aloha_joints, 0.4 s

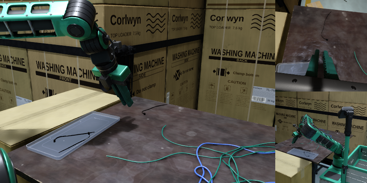R joints 109 -56 67 123 -69 11 -154, 815 13 71, 53 -5 -84, -8 -100 1, 13. Camera 101 -509 383, 79 53 -29, 56 -83 1
[1.896, -0.984, 1.167, 2.152, -1.202, 0.197, -2.688, 0.10]

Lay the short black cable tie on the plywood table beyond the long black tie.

[1.743, -0.894, 1.057, 2.278, -1.198, 0.438, -2.785, 0.08]
